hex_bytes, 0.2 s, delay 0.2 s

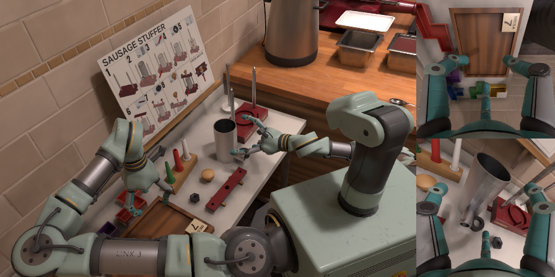R 56 808 861, -79 31 53, 56 0 83, 142, tips 0 -79 147, 69 40 147, -68 40 147. L -232 710 537, 0 100 0, 100 0 -9, 69, tips 0 43 146, 37 -21 146, -37 -21 146. Base. Camera 921, -7 68 73, 100 10 0

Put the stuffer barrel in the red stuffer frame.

7FC80B8F381E7FD7F5000800800800800800800800800800800800800800800800830800800800800800800800800800800800800
